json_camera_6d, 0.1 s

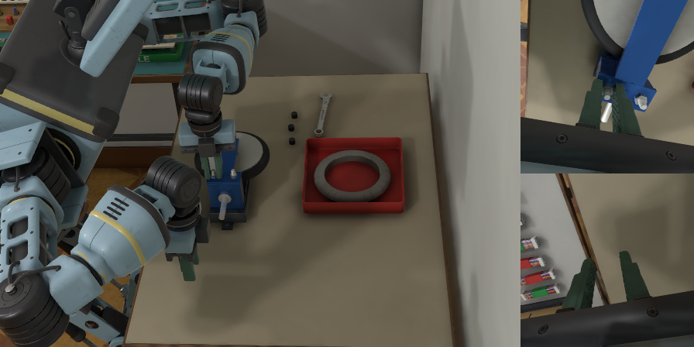R -126 169 1572, 8 75 66, 10 -67 74, 30. L -99 -3 1828, 8 75 66, 100 -6 -6, 13. Base. Camera 1322, -9 -75 -66
{"right": {"position": [-0.126, 0.169, 1.572], "rotation": [-0.991, -0.008, 0.131, 0.103, -0.667, 0.738], "gripper": 0.030}, "left": {"position": [-0.099, -0.003, 1.828], "rotation": [0.003, -0.662, 0.750, 0.996, -0.061, -0.059], "gripper": 0.013}, "base": [0.000, 0.000, 0.000]}

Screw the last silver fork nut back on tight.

{"right": {"position": [-0.126, 0.169, 1.572], "rotation": [-0.991, -0.008, 0.131, 0.103, -0.667, 0.738], "gripper": 0.030}, "left": {"position": [-0.098, -0.003, 1.828], "rotation": [0.020, -0.663, 0.749, 0.996, -0.050, -0.071], "gripper": 0.024}, "base": [0.000, 0.000, 0.000]}
